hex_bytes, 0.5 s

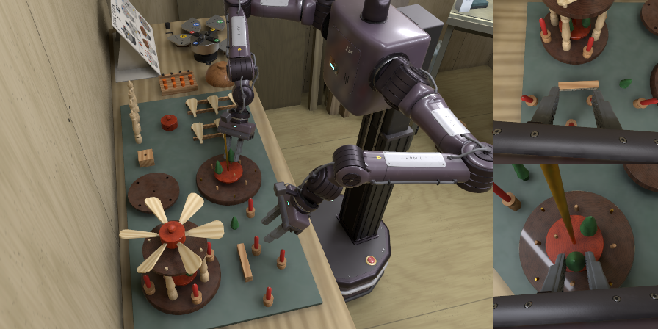R -51 1030 1021, -18 87 -45, -91 2 41, 26. L 53 931 660, -61 79 -6, -10 0 100, 44. Base. Camera 1127, 0 72 69, 100 0 0

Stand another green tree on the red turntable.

7CF81E84C800800800C4D800800800800800800987800800800
